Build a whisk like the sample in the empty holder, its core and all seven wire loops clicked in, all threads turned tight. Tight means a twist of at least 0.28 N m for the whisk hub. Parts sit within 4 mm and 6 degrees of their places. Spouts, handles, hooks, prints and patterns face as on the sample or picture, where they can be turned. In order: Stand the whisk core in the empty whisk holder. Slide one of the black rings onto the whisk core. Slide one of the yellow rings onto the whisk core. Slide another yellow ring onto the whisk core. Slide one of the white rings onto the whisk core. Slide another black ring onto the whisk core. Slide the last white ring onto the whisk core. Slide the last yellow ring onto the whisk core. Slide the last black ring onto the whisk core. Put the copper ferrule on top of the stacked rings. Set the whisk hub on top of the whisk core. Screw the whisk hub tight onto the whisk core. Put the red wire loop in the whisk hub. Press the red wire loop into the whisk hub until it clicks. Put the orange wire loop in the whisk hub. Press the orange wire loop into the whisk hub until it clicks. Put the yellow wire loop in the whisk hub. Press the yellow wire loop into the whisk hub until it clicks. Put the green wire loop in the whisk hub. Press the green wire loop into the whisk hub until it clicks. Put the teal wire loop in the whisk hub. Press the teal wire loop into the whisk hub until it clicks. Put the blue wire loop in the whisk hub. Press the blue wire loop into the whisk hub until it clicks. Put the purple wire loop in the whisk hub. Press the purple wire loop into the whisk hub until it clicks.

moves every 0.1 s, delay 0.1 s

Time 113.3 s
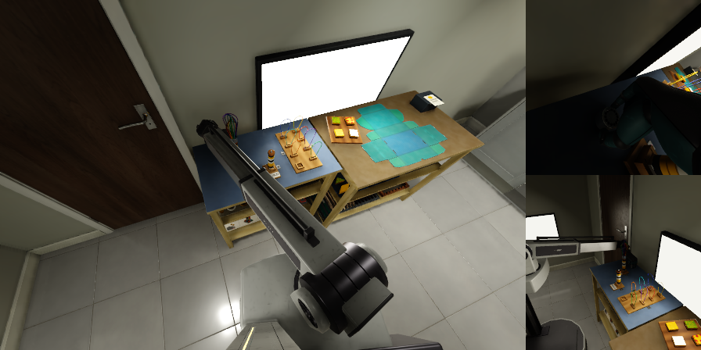C557 R447716449500600500565500576018t515520622i516570623m506536586r492531578l482532570e446660406

Rt500497499i500496499
Rt500505498i501487498m500499497r500499497l501500498
Rt501515495i502479495m500498496r500499496l501499496
Rt502520495i503480495m500498496r500499496l502499496
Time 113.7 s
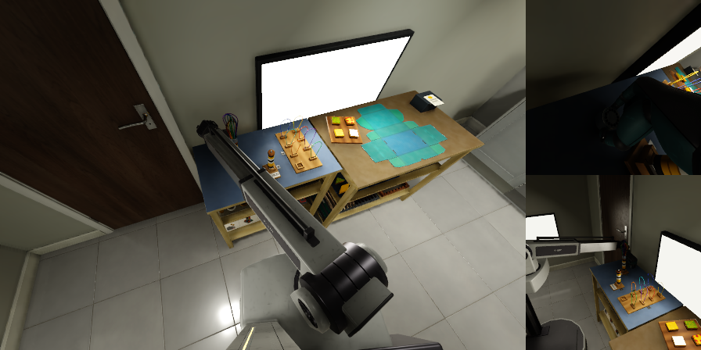C557 R447716449500600500565500576017t515519621i515566622m506535584r492531576l482532568e446660406

Rt502523494i503479495m500498496r500499496l502499496
Rm501498496r500499496l501500496
R500496498500498500500m501499496r500499496l501499496
R497489494500495500500m500499496r500499496l501499496
